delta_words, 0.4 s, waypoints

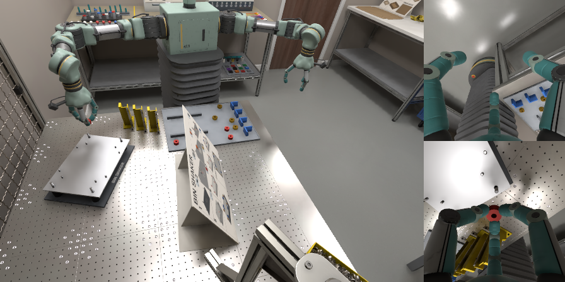R -468 623 746, 1 100 1, -37 0 93, 18, tips 0 -18 145, 15 8 144, -14 9 145. L 474 588 1081, 1 100 0, 16 0 -99, 94, tips 0 55 146, 47 -27 147, -47 -27 147. Base. Camera 767, 4 69 72, 100 -6 0

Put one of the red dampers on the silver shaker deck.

R left 16 down 28 near 7 tipaway 0 close 15t500510496i488493493m513494493 L right 0 close 1i501500500m500500499 B500500500
